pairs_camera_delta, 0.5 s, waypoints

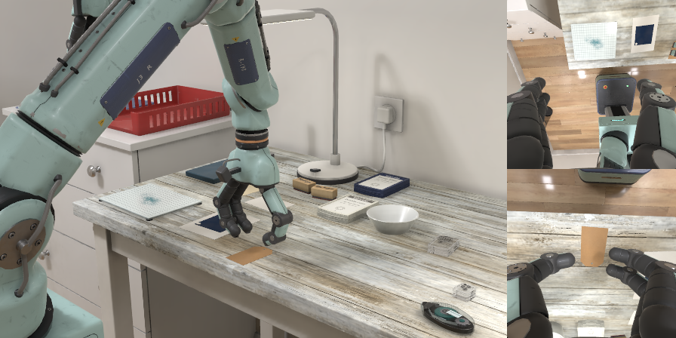R 2 127 1323, 2 95 30, -68 -20 70, 52, tips 0 -38 162, 15 36 162, -15 36 163. L -325 -206 1498, 3 96 29, 71 19 -68, 152, tips 0 92 177, 15 -91 178, -15 -91 178. Camera 538, -3 -96 -29

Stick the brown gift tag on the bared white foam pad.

R: position x=-7 y=+13 z=+2 rotation rx=-0.1 ry=+0.0 rz=+0.2 grip=+1 thumb thumb_x=+0 thumb_y=+0 thumb_z=+0 index index_x=+0 index_y=+0 index_z=+0 middle middle_x=+0 middle_y=+0 middle_z=+0 | L: position x=+0 y=+0 z=+0
